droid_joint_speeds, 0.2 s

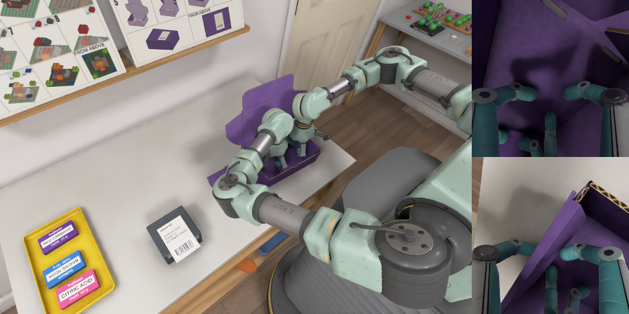R joints 80 20 -105 97 105 -98 24, 475 -100 823, 3 -16 -99, 7 99 -16, 36, tips 0 -32 133, 19 14 131, -18 12 132. L joints 62 17 -79 90 91 -98 -24, 500 12 803, 8 -14 -99, 56 83 -7, 43, tips 0 30 131, 25 -15 131, -26 -15 132. Torso joints 387. Base. Camera 115 497 1624, 46 -37 -80, -60 -80 2

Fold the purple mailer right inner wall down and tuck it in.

[-0.03, 0.03, 0.05, -0.10, 0.10, 0.01, -0.21, 0.99, 0.000, 0.052, -0.028, -0.064, -0.039, -0.050, 0.065, -0.037, -0.053, 0.00, 0.00, 0.00, 0.00, 0.00, 0.00, -0.01, 0.68, 0.000, 0.000, 0.000, 0.000, 0.000, 0.000, 0.000, 0.000, 0.000, 0.000, 0.000, 0.000, 0.00]
